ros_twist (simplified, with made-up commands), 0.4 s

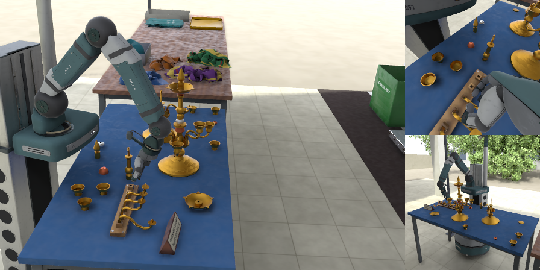R 386 -32 102, -15 -59 -79, -38 78 -50, 10, tips 17 30 106, 18 65 108, 6 44 74. Base. Camera 1007 -1254 931, -26 87 -42, 95 31 4

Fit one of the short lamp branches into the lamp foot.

twist: {linear: {x: 0.000, y: -0.002, z: -0.023}, angular: {x: 0.00, y: 0.00, z: 0.00}}
gripper: {position: 0.010}
thumb: {thumb_x: 0.000, thumb_y: 0.000, thumb_z: 0.000}
index: {index_x: 0.000, index_y: 0.000, index_z: 0.000}
middle: {middle_x: 0.000, middle_y: 0.000, middle_z: 0.000}
cmd_vel: {linear: {x: 0.000, y: 0.000}, angular: {z: 0.000}}
